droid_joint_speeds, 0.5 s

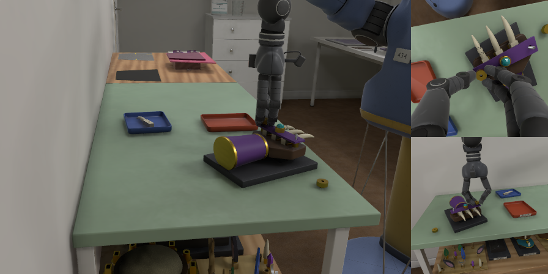R joints 120 22 -111 106 -74 23 116, 717 -27 921, 0 -1 -100, 55 83 0, 14, tips 0 -18 176, 15 19 178, -15 16 177. Torso joints 512. Camera 1366 749 1225, -49 -80 -34, -86 51 3

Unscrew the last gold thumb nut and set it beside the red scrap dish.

[0.12, -0.05, -0.17, 0.01, 0.17, 0.08, -1.80, 1.00, 0.000, 0.000, 0.000, 0.000, -0.002, 0.000, 0.000, -0.002, -0.001, 0.001]
